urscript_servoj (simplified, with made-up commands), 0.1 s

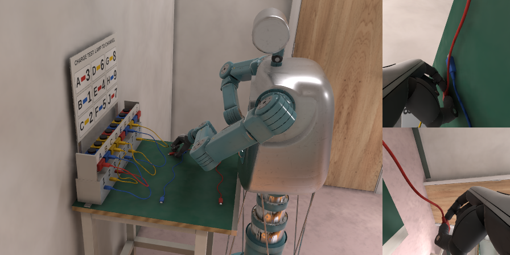R joints 69 53 -123 140 66 -111 172, 112 -328 36, -57 -8 -82, 14 -99 0, 4, tips 18 34 106, 18 60 107, 7 45 62. L joints 51 -12 -92 72 -7 -67 25, 446 -162 0, 57 30 -76, -47 88 0, 3, tips 18 -34 105, 20 -60 106, 6 -44 70. Torso joints 318. Base. Camera 155 1277 847, 13 -89 -43, -98 -17 5
right: servoj([1.2027, 0.9252, -2.1479, 2.4412, 1.1585, -1.9346, 3.0099])
right: rq_move(245)
right: set_thumb([0.018, 0.034, 0.106])
right: set_index([0.018, 0.060, 0.107])
right: set_middle([0.007, 0.045, 0.062])
left: servoj([0.8823, -0.2055, -1.6034, 1.2574, -0.1239, -1.1719, 0.4339])
left: rq_move(246)
left: set_thumb([0.018, -0.034, 0.105])
left: set_index([0.020, -0.060, 0.106])
left: set_middle([0.006, -0.044, 0.070])
set_torso([0.318])
set_base([0.000, 0.000, 0.0000])

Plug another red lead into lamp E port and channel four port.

right: servoj([1.2036, 0.9261, -2.1479, 2.4411, 1.1586, -1.9344, 3.0084])
right: rq_move(255)
right: set_thumb([0.018, 0.040, 0.103])
right: set_index([0.019, 0.054, 0.104])
left: servoj([0.8797, -0.2063, -1.6055, 1.2523, -0.1220, -1.1704, 0.4351])
left: rq_move(255)
left: set_thumb([0.019, -0.048, 0.098])
left: set_index([0.021, -0.047, 0.099])
left: set_middle([0.006, -0.044, 0.067])
